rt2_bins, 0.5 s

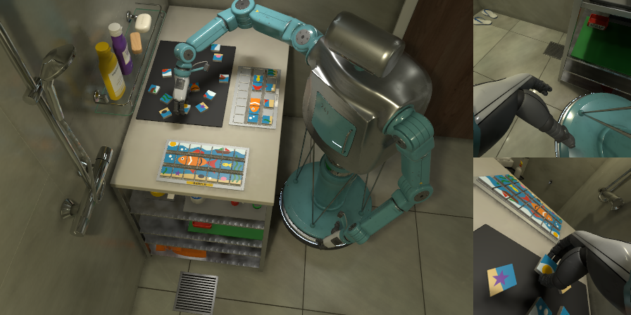R 491 -466 860, 0 0 -100, 79 61 0, 36, tips 15 20 124, 21 71 125, 4 71 125. L 213 190 472, -42 -51 -75, -87 -3 50, 96, tips 15 12 123, 21 -106 124, 4 -106 125. Base. Camera 954 572 2219, -31 -44 -84, -82 57 0

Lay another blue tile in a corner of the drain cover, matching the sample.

0 100 151 131 128 128 199 199 128 128 128 128 128 128 128 128 128 128 128 128 128 128 128 0 128 128 128 128 128 128 128 128 128 128 128 128
